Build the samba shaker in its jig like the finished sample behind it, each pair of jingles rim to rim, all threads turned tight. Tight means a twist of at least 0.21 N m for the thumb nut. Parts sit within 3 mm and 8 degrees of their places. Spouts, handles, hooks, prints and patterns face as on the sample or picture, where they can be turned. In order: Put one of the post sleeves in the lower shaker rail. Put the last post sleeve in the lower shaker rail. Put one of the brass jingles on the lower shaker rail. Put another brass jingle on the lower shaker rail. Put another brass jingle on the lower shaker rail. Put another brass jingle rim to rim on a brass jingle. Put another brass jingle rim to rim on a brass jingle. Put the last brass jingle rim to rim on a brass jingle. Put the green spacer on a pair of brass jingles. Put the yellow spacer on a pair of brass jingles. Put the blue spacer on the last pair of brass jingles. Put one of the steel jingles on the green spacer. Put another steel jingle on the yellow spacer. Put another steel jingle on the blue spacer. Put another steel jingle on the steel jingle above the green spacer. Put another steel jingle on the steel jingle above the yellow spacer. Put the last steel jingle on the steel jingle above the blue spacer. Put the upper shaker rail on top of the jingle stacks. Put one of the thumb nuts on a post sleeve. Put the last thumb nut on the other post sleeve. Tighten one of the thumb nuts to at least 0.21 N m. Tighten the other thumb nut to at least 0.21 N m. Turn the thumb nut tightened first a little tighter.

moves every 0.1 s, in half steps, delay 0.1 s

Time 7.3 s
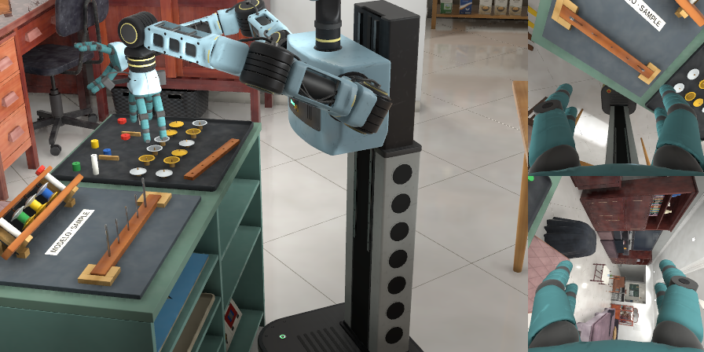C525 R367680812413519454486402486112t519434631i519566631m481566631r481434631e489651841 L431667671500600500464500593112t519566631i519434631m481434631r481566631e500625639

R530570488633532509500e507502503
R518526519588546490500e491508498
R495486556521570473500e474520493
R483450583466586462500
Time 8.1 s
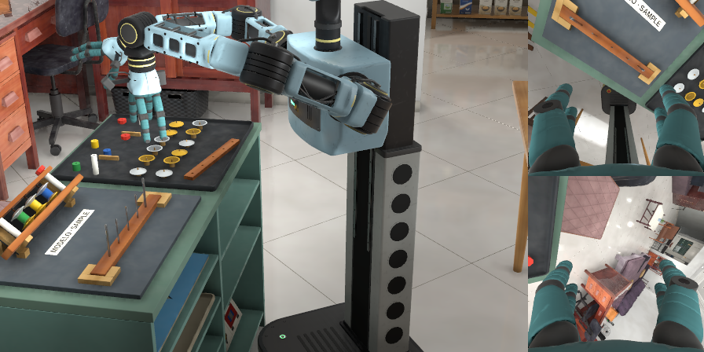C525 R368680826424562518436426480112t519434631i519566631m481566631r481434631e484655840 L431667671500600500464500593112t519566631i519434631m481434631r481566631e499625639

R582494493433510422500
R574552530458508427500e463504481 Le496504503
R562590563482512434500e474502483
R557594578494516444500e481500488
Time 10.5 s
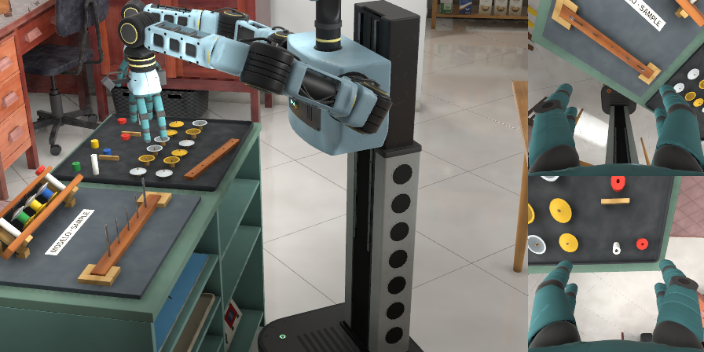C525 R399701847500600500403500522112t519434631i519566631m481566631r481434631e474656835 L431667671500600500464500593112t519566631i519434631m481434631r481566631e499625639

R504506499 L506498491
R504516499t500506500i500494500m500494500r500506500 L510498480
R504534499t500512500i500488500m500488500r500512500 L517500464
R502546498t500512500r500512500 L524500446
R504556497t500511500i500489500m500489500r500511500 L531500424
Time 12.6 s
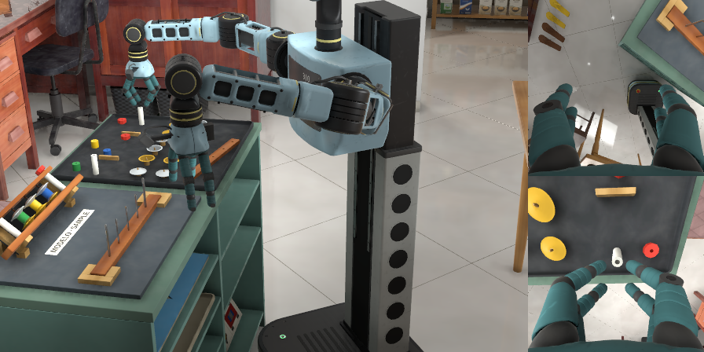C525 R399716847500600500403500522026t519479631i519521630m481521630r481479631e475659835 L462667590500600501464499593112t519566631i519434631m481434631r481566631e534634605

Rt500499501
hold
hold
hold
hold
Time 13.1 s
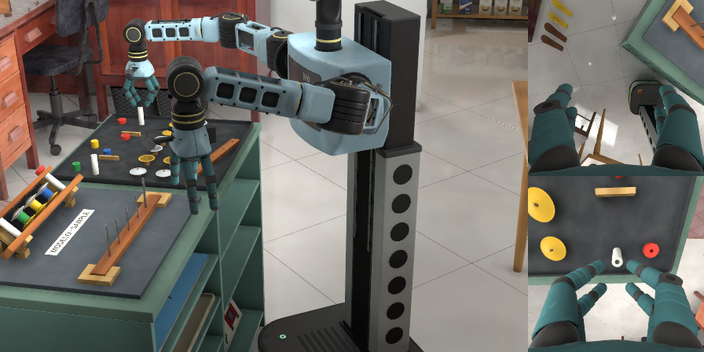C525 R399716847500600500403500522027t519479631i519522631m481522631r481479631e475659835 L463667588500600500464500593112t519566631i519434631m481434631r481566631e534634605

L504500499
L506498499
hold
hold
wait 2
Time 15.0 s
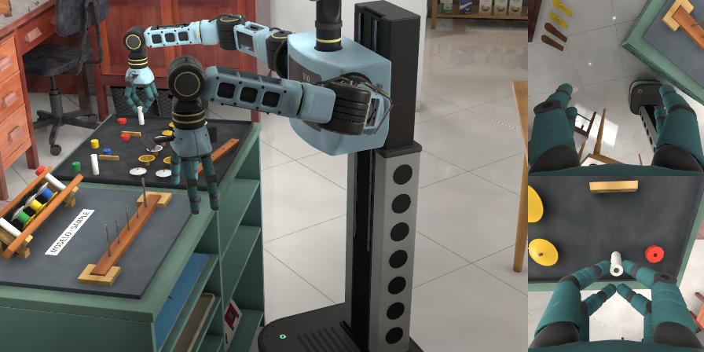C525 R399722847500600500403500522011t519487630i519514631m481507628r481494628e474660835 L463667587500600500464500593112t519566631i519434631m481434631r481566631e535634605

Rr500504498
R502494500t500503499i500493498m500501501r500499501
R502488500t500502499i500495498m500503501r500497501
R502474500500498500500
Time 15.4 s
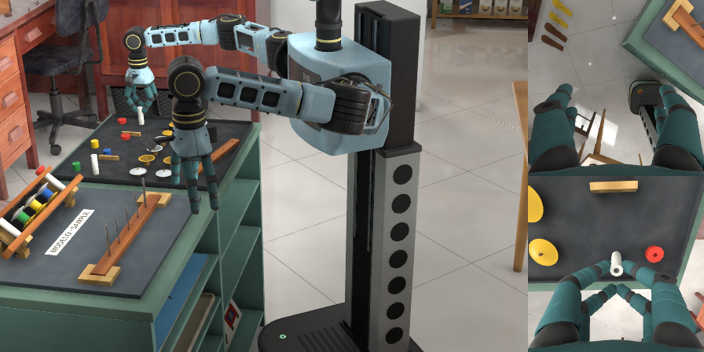C525 R399722847500600500403500522011t519487631i519515631m481507628r481494628e474660835 L463667587500600500464500593112t519566631i519434631m481434631r481566631e535634605

R502460500500496500500t500503499
R505450487500488500500
R507446464500478500500
R511452436500468500500
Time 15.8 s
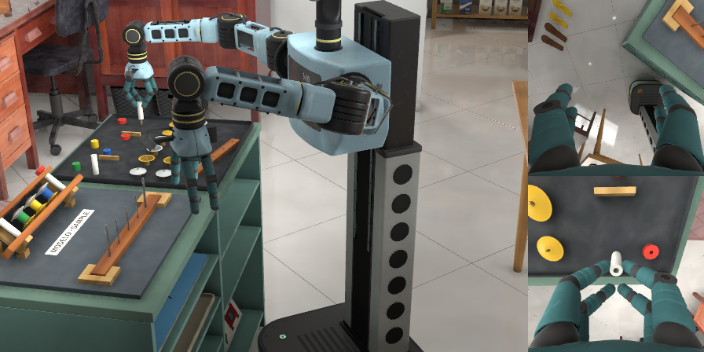C525 R399716847500600500402500520012t519487631i519515630m481510629r481491629e474659835 L463667587500600500464500593112t519566631i519434631m481434631r481566631e535634605

R513460407500462500500t500505499i500493498m500498500r500502500
R517468384500460500500t500505498i500492497m500497499r500503499
R519472363500460500500t500506498i500491497m500496499r500504499 L502500500
R522476350500460498500t500507497i500489496m500496498r500504498
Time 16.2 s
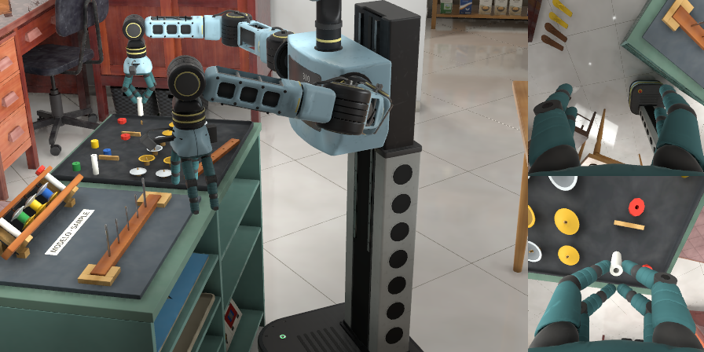C525 R400709834500600500400500500011t519487631i519515631m481509629r481492629e477658837 L463667587500600500464500593112t519566631i519434631m481434631r481566631e535634605

R522476340498460498500t500507497i500488496m500495498r500505498
R523476334498460498500t500508497i500487495m500495498e467490480 Le498502500
R522474332498460498500t500507497r500505498 Le500494502
R524474332498460500500
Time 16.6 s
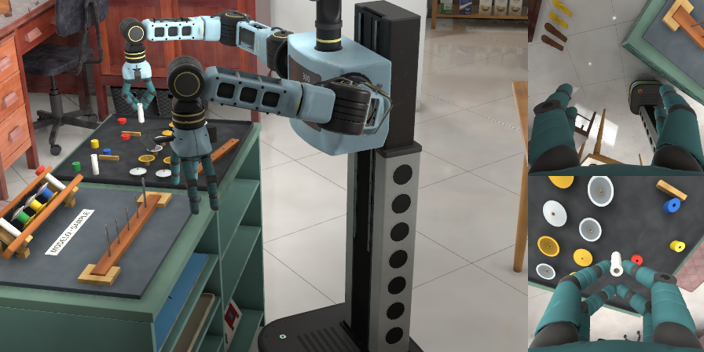C525 R403705808500600501403500477010t519488630i519514631m481507628r481494628e475657835 L463667587500600500464500593112t519566631i519434631m481434631r481566631e535634605

R525474334498460500500
R525474334498460498500
R522474332498460498500
R522474332498460498500e426482421
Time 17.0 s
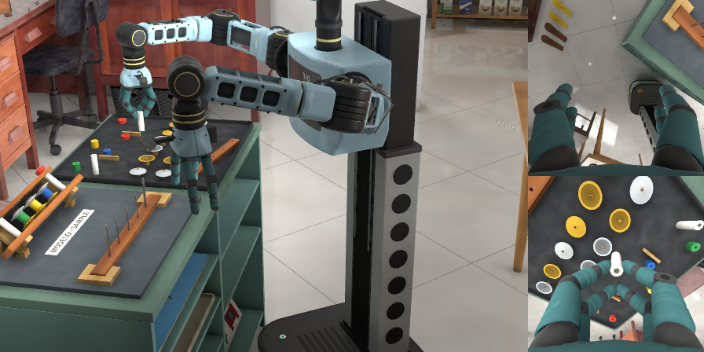C525 R407701780499600501411500455010t519488630i519514631m481507628r481494628e466655829 L463667587500600500464500593112t519566631i519434631m481434631r481566631e535634605

R524476332498460500500e428476411
R524474332498460500500
R524474332498460500500
R524474332498460498500
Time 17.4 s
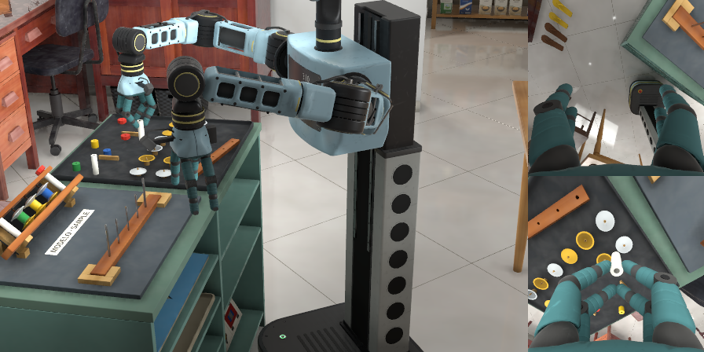C525 R410697752500600501424500436010t519488630i519514631m481507628r481494628e454651814 L463667587500600500464500593112t519566631i519434631m481434631r481566631e535634605

R523476334498460498500
R523476334498460500500e461480359
R523476336498460500500e474478356
R523476346498460500500e487480358
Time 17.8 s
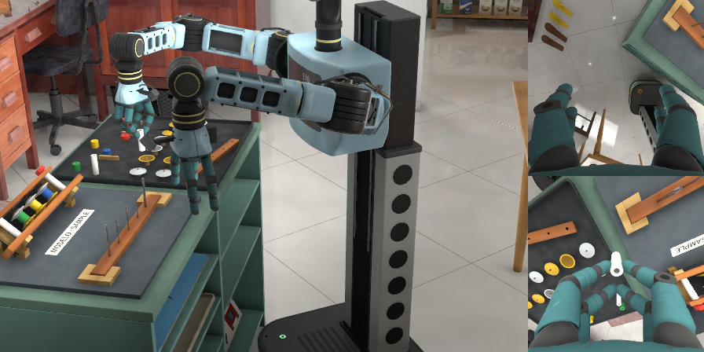C525 R414692724500600501440501420010t519488630i519514631m481507628r481494628e445648793 L463667587500600500464500593112t519566631i519434631m481434631r481566631e535634605

R522480361498462500500e499484367
R519494384498462500500
R513508407498460500500
R509522437498464500500
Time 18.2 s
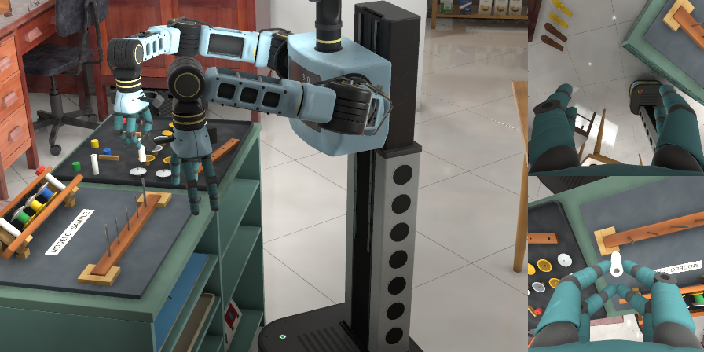C525 R417689699501600501460501408010t519488630i519514631m481507628r481494628e444645771 L463667587500600500464500593112t519566631i519434631m481434631r481566631e535634605

R505526466498474500500
R503524487498484502500
Rt500504499i500491497m500499500r500501500
Rt500502500i500494498m500503501r500497501
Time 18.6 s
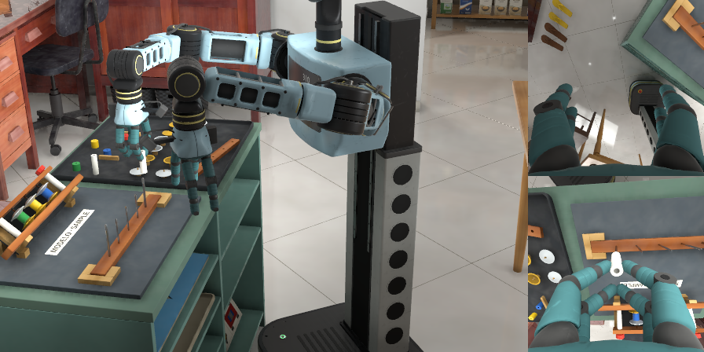C525 R418693691500600501476501403010t519488630i519514631m481507628r481494628e444647763 L463667587500600500464500593112t519566631i519434631m481434631r481566631e535634605

hold
hold
Ri500495498m500501500
hold
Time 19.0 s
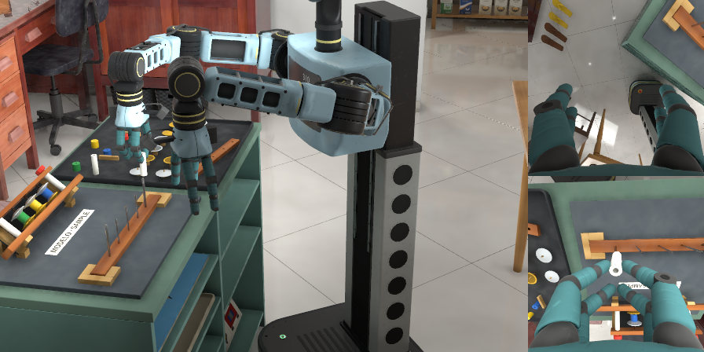C525 R418694691500600500478500402012t519486631i519514631m481509629r481492629e444647763 L463667587500600500464500593112t519566631i519434631m481434631r481566631e535634605

R499500506
hold
hold
hold
hold
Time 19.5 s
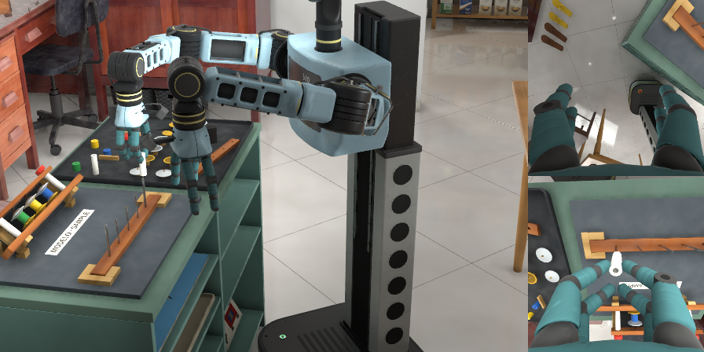C525 R418694691500600500478500403012t519486631i519514630m481510629r481491629e444648763 L463667587500600500464500593112t519566631i519434631m481434631r481566631e535634605

R499502506
R498504509
R498508509
R499510506
R501512504
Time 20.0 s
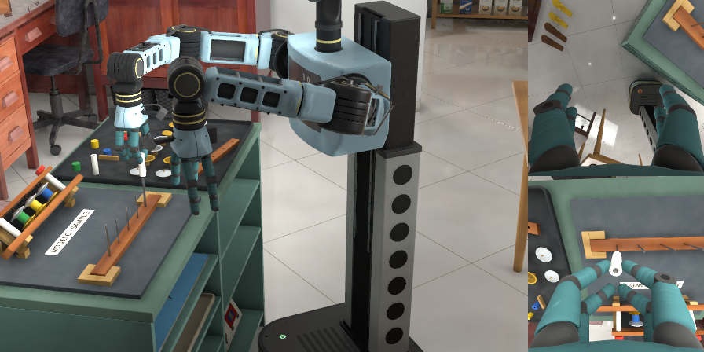C525 R418695692500600500478500403012t519486631i519514630m481510629r481491629e444648764 L463667587500600500464500593112t519566631i519434631m481434631r481566631e535634605

R500514502
R500512502
R500508502
hold
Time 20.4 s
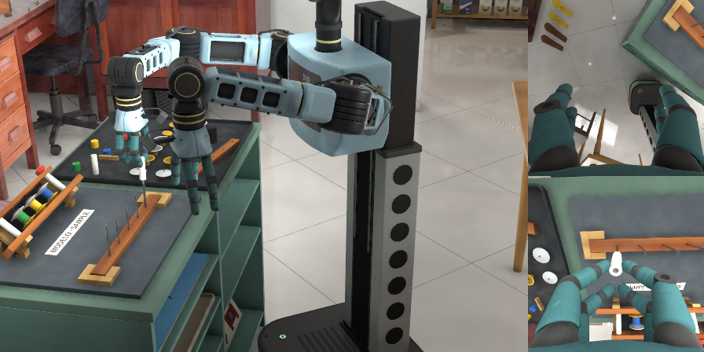C525 R417697692500600500478500403012t519486631i519514630m481510629r481491629e444649764 L463667587500600500464500593112t519566631i519434631m481434631r481566631e535634605

hold
R503500504
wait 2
R501512504
R500526502
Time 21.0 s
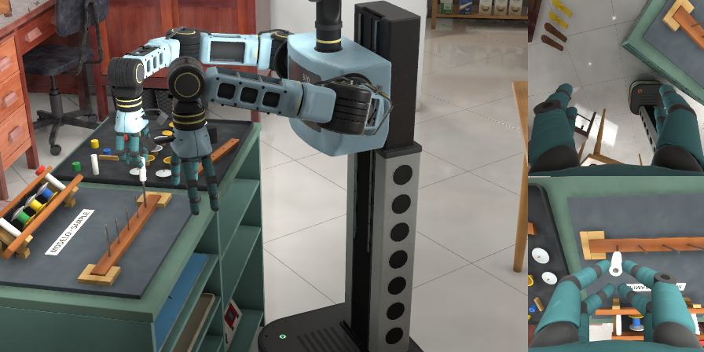C525 R417698692500600500478500403012t519486631i519514630m481510629r481491629e444649764 L463667587500600500464500593112t519566631i519434631m481434631r481566631e535634605

R500544502
R502558502
R503566504
R503568504e498528498
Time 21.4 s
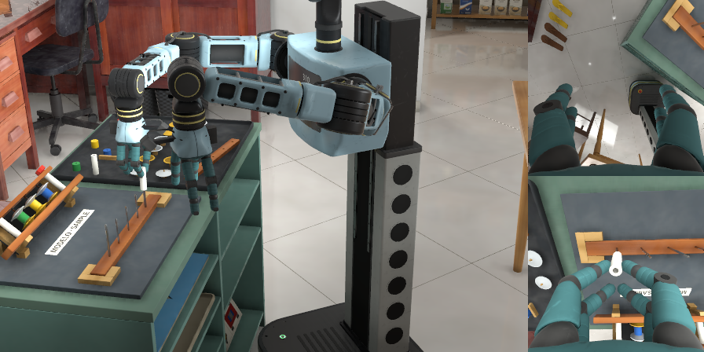C525 R417705692500600501478500403012t519487631i519515630m481510629r481491629e443652764 L463667587500600500464500593112t519566631i519434631m481434631r481566631e535634605

R501558504t500504499m500499500r500501500e500520502
R501544504t500503499i500495499
R501528504t500501500i500498500
Rt500498500i500501500m500502500r500498500
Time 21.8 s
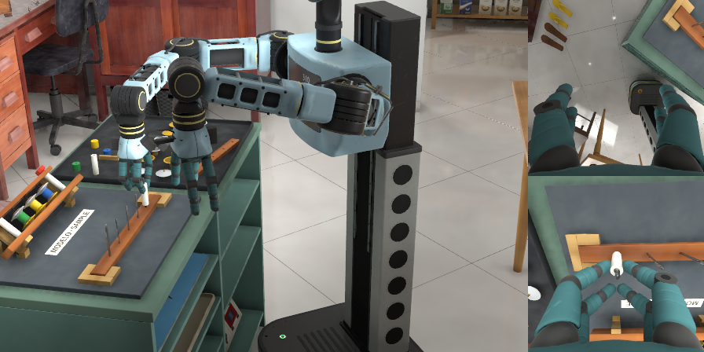C525 R417715692500600500478500403012t519487631i519515631m481509629r481492629e443656764 L463667587500600500464500593112t519566631i519434631m481434631r481566631e535634605

Rt500496500i500503500m500504500r500496500
Rt500494499i500505499m500506500r500494500
Rt500493500i500508500m500509501r500490501
Ri500504500m500508502r500491502
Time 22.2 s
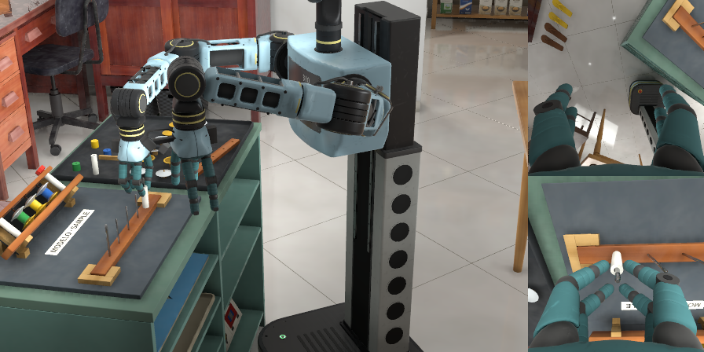C525 R417716692500600500478500403020t519483631i519519631m481513629r481488629e443657764 L463667587500600500464500593112t519566631i519434631m481434631r481566631e535634605

Rm500507502r500492502
hold
hold
R503490504
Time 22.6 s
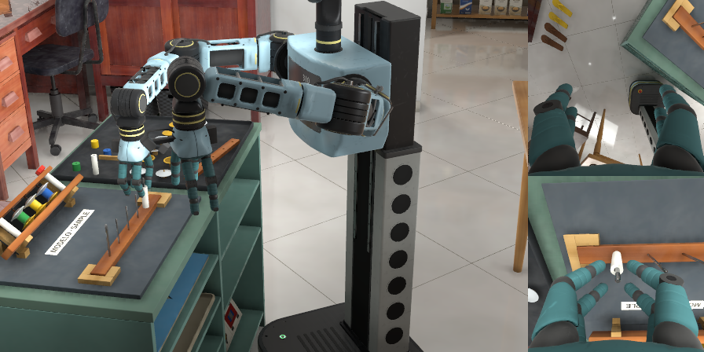C525 R417716692500600500478500403027t519479631i519522631m481520631r481480631e443657764 L463667587500600500464500593112t519566631i519434631m481434631r481566631e535634605

R503478504m500501500r500499500
R503460504
R499444506500502500500
R490432520500518500500
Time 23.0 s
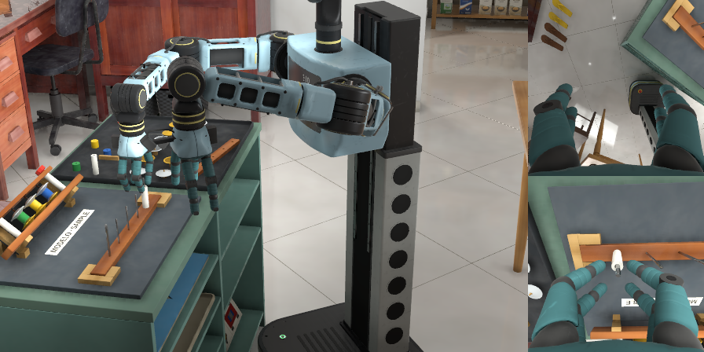C525 R418712692500600500478500403027t519479631i519522631m481521631r481479631e443656765 L463667587500600500464500593112t519566631i519434631m481434631r481566631e535634605

R476432544500536498500
R457454578500556500500
R439482611500568500500e496492580
R426506634500574500500e499500594
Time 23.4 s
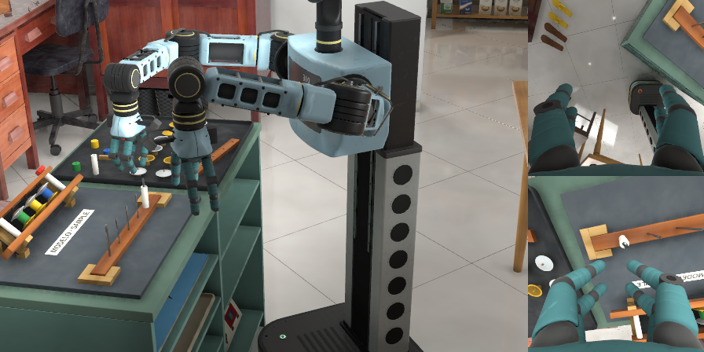C525 R413702700500600500457500410027t519479631i519522631m481521631r481479631e443652769 L464667587500600500464500593112t519566631i519434631m481434631r481566631e535634605

R421516643500574500500e503506591
R420520645500576500500e507508584
R420522645500576500500
R421520643500576500500
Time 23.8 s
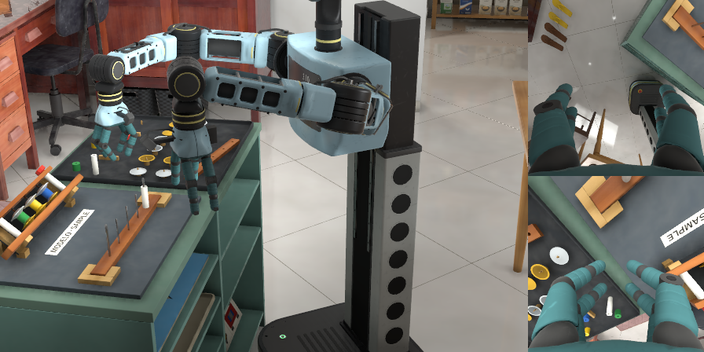C525 R399705724500600500422500437027t519479631i519522631m481521631r481479631e443652785 L463667587500600500464500593112t519566631i519434631m481434631r481566631e535634605

R423520641502576500500
R430520627502576500500
R440522613502576502500
R453528587502576502500
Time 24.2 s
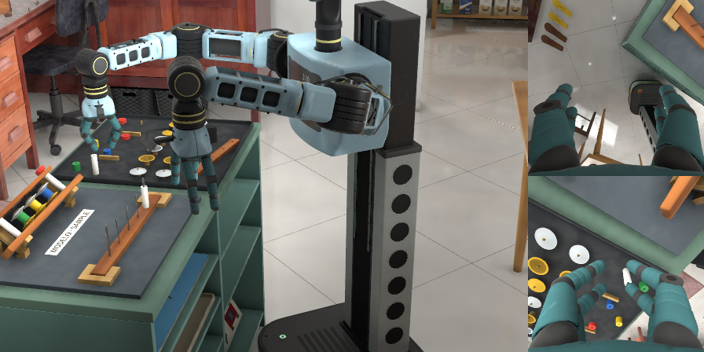C525 R386709746501600499403501477027t519479631i519522631m481521631r481479631e445655795 L463667587500600500464500593112t519566631i519434631m481434631r481566631e535634605

R466536564502572502500e503510505
R481536537500558502500
R492530518500540502500
R499520506
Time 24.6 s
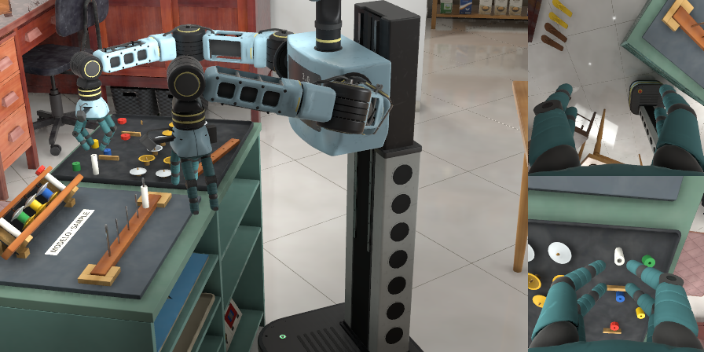C525 R380714757500600500401500516027t519479631i519522631m481521631r481479631e445657797 L463667587500600500464500593112t519566631i519434631m481434631r481566631e535634605

hold
R502502500500502500500
hold
hold
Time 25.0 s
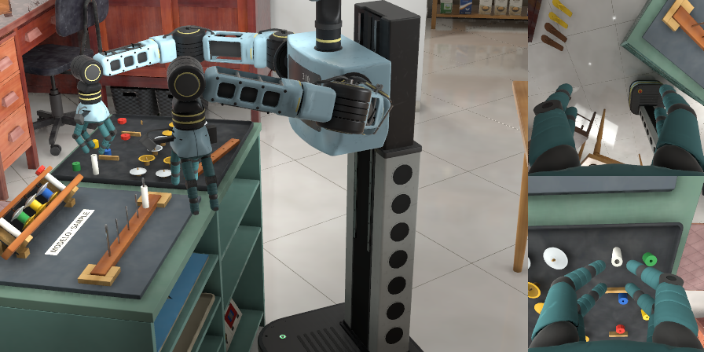C525 R380716757500600500402500522027t519479631i519522631m481521631r481479631e445658798 L463667587500600500464500593112t519566631i519434631m481434631r481566631e535634605

R502498502
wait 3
R504498499
hold
hold
R502498502
hold
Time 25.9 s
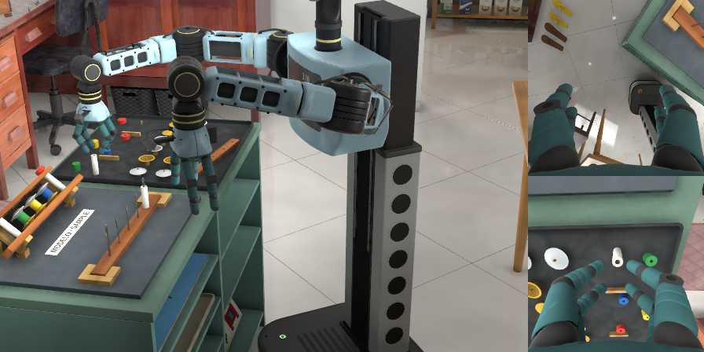C525 R380716757500600500402500522027t519479631i519522631m481521631r481479631e445658798 L463667587500600500464500593112t519566631i519434631m481434631r481566631e535634605

hold
R500508502
R498518502
R498526500
R498526500t500505500i500496500m500495500r500505500
R500520502
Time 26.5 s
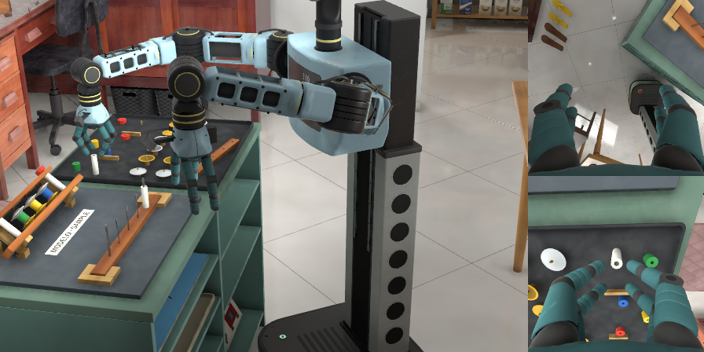C525 R380719757500600500402500522027t519479631i519522631m481521631r481479631e445659797 L463667587500600500464500593112t519566631i519434631m481434631r481566631e535634605

R502512502t500505500i500496500m500495500r500505500
R502506502t500505500i500496500m500495500r500505500
Rt500504500i500496500m500495500r500505500
Ri500496500
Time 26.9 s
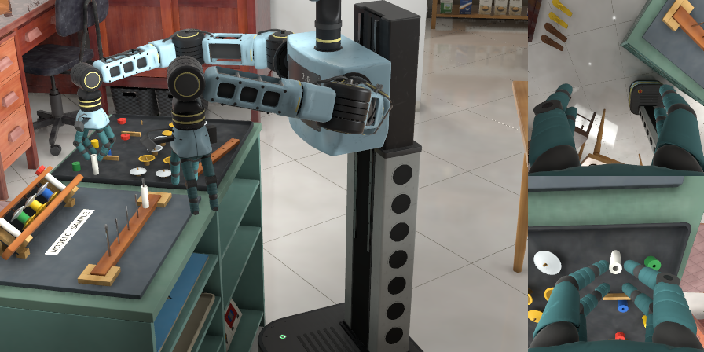C525 R379721757500600500402500522017t519484631i519518631m481516631r481484631e445660797 L463667587500600500464500593112t519566631i519434631m481434631r481566631e535634605

Ri500499500m500499500r500501500
Rt500504498i500495498m500495498r500505498
Rt500507497i500490496m500491496r500509496
Rt500508496i500489495m500490495r500510495
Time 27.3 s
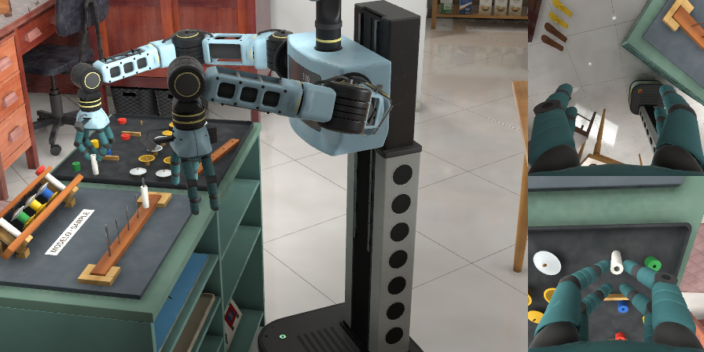C525 R379722757500600500402500522012t519487631i519515631m481510630r481490630e445660797 L463667587500600500464500593112t519566631i519434631m481434631r481566631e535634605

Ri500488495m500492496r500508496
R502494502t500508497i500487495m500494497r500506497
R502488502m500495498
R502476502
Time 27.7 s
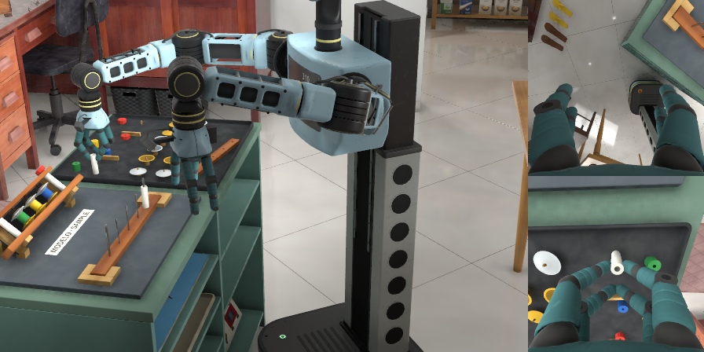C525 R379721757500600500402500522011t519488630i519515630m481506628r481494628e445660797 L463667587500600500464500593112t519566631i519434631m481434631r481566631e535634605

R502464502
R502448502
R502432500
R502416500
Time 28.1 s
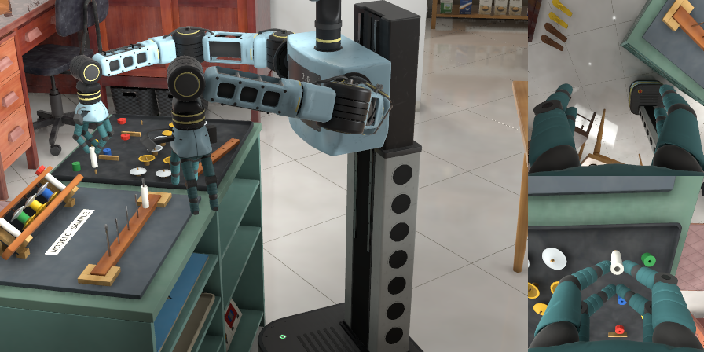C525 R379715757500600500402500522011t519488630i519515630m481506628r481494628e445658797 L463667587500600500464500593112t519566631i519434631m481434631r481566631e535634605

R502404500e502460491
R502404502
R502412502
R502430502
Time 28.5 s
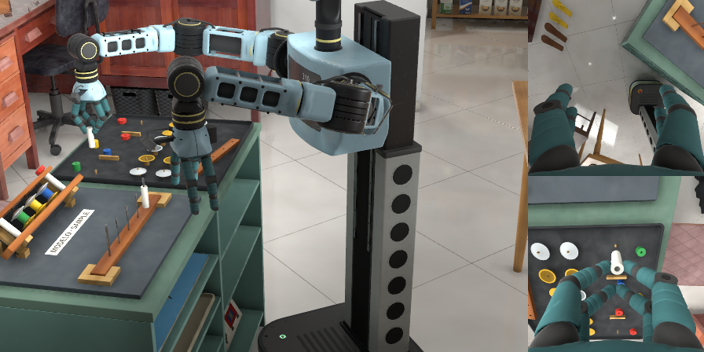C525 R379700757500600500402500522011t519488630i519515630m481506628r481494628e445652797 L463667587500600500464500593112t519566631i519434631m481434631r481566631e535634605

R502450500
R504470501
R502484502
hold
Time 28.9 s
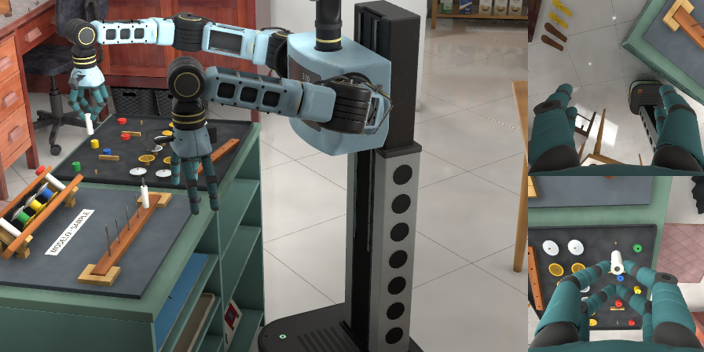C525 R379692757500600500402500522011t519488630i519515630m481506628r481494628e445648795 L463667587500600500464500593112t519566631i519434631m481434631r481566631e535634605

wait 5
R504500499
hold
hold
hold
B500501501
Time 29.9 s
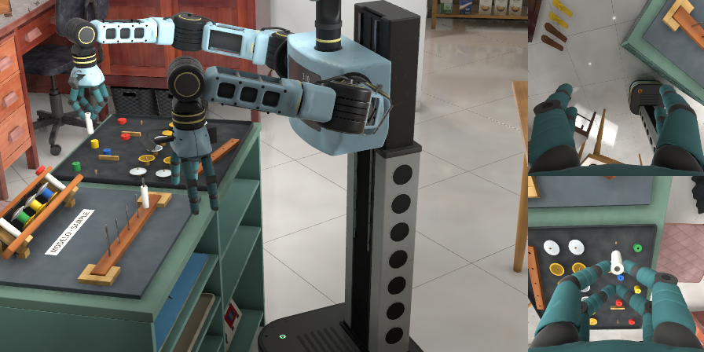C525 R379691757500600500402500522011t519488630i519515630m481506628r481494628e445648795 L463667587500600500464500593112t519566631i519434631m481434631r481566631e535634605

B504507504
B511519511
R501498496 B519532520
B524543527
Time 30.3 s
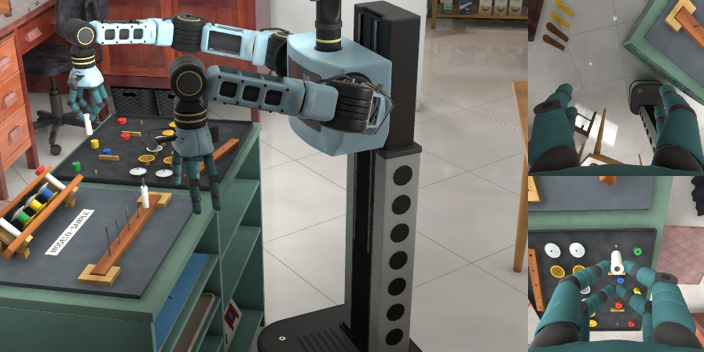C525 R379691753500600499402500521011t519488630i519515630m481506628r481494628e444648790 L465666584500600499463501593112t519566631i519434631m481434631r481566631e536634601

B527550531
B528552532
B527549530
B523542526
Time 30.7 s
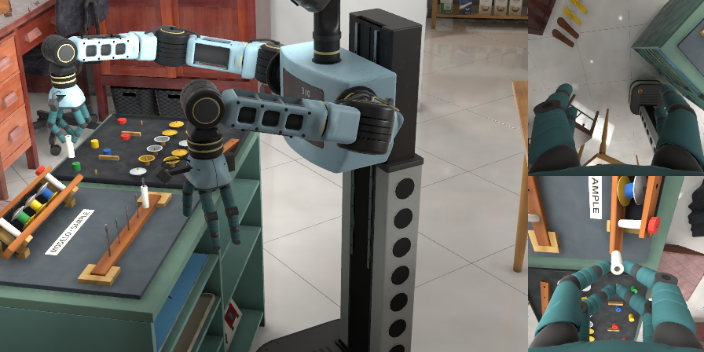C525 R374691713500600500401500512011t519488630i519515630m481506628r481494628e436648758 L475668553500600500455500589112t519566631i519434631m481434631r481566631e544634578

B518531519
B510518512
hold
hold
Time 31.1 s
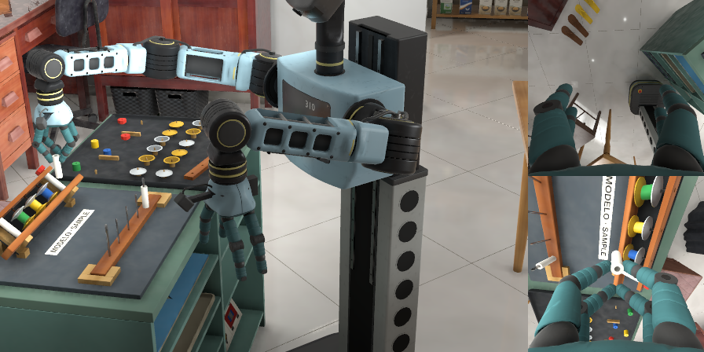C525 R373691686500600501400500506011t519488630i519515630m481506628r481494628e432648736 L484668532500600501449499586112t519566631i519434631m481434631r481566631e552634562

hold
hold
hold
hold
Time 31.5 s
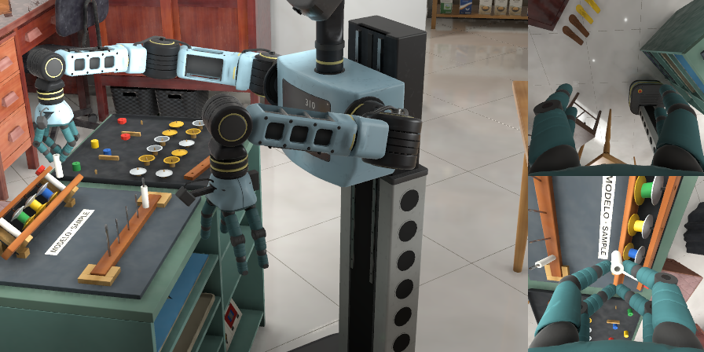C525 R373691689500600500400500506011t519488630i519515630m481506628r481494628e432648736 L483667534500600500450500586112t519566631i519434631m481434631r481566631e551634562

hold
hold
hold
hold
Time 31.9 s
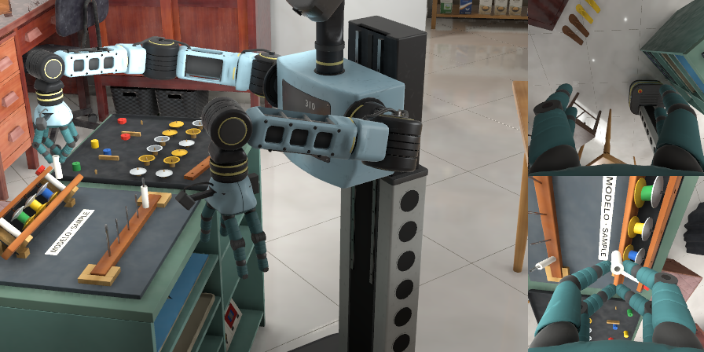C525 R373691688500600500400500506011t519488630i519515630m481506628r481494628e432648736 L484667534500600500450500586112t519566631i519434631m481434631r481566631e552634562

hold
R502492502
R502484502
R502470502
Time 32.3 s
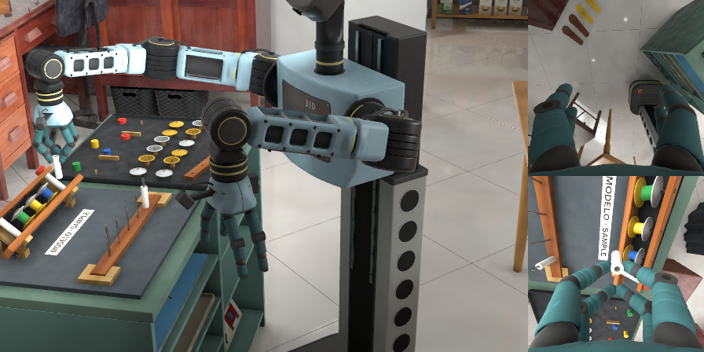C525 R373691688500600500400500506011t519488630i519515630m481506628r481494628e432648735 L483667533500600500450500586112t519566631i519434631m481434631r481566631e551634562

R504462499500496500500
R512454487500480500500
R520454469500458500500
R536466446500442500500t500507498i500487495
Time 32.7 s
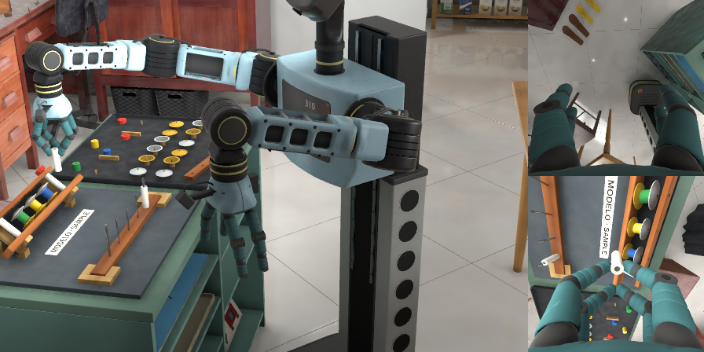C525 R374686687500600500400500503011t519488630i519515630m481506628r481494628e433646734 L483667534500600500450500586112t519566631i519434631m481434631r481566631e551634562

R548484425500436500500
R558500404500434500500
R565510392500434500500e499498445
R571516381500432500500e503500436
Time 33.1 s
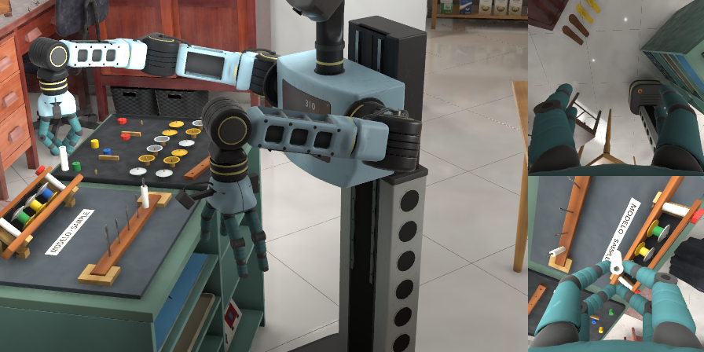C525 R380682676500600500405500469011t519488631i519515630m481506628r481494628e433645729 L483667534500600500450500586112t519566631i519434631m481434631r481566631e551634562

R576520376500432500500e505500427
R578522374498432500500
R575522378498434498500
R567522390498434498500
